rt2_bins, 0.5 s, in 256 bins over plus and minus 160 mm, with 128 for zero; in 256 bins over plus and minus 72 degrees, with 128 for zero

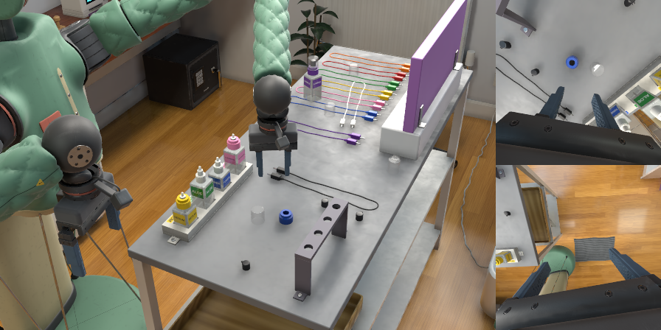R 524 -444 287, 0 0 -100, 0 -100 0, 110. L 683 59 125, 0 1 -100, -95 -32 0, 52. Base. Camera 1051 -1091 998, -29 76 -58, 95 32 -4

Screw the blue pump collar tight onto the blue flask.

0 128 128 128 128 128 128 0 155 108 75 128 128 190 134 128 128 128
